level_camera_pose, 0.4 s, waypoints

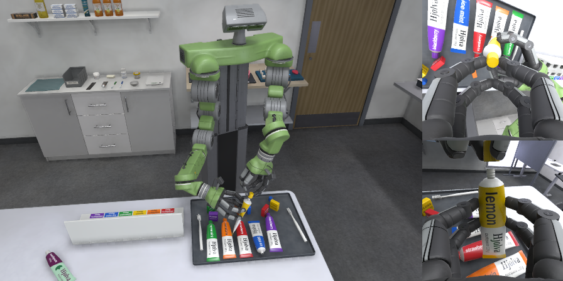R 108 853 810, 90 28 -35, -30 -21 -93, 31, tips 18 -24 145, 18 23 145, -18 26 146, -18 -26 146. L 134 775 836, -32 94 -11, -89 -34 -29, 12, tips 18 13 146, 18 -14 146, -18 -6 144, -18 6 144. Base. Camera 1005, -1 55 84, 100 1 0
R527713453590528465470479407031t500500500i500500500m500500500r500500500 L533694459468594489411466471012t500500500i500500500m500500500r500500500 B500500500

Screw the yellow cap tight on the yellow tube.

R527713453589528465470479407016t500508497i500486496m500483495r500518494 L533694459468594489411466471000t500489495i500517493m500510495r500490495
